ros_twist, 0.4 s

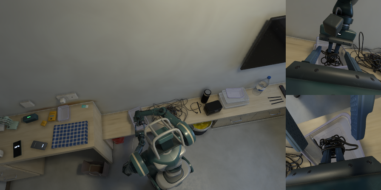R 516 -27 64, -1 -1 -100, 41 91 -1, 14. L 466 -2 119, 90 -40 -14, -41 -91 0, 75. Base. Camera -240 236 1998, 46 -21 -86, -52 -85 -7

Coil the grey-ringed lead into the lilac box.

right_twist: {linear: {x: 0.000, y: -0.001, z: -0.003}, angular: {x: 0.00, y: 0.00, z: 0.00}}
right_gripper: {position: 0.007}
left_twist: {linear: {x: 0.000, y: 0.000, z: 0.000}, angular: {x: 0.00, y: 0.00, z: 0.00}}
left_gripper: {position: 0.075}
cmd_vel: {linear: {x: 0.000, y: 0.000}, angular: {z: 0.000}}
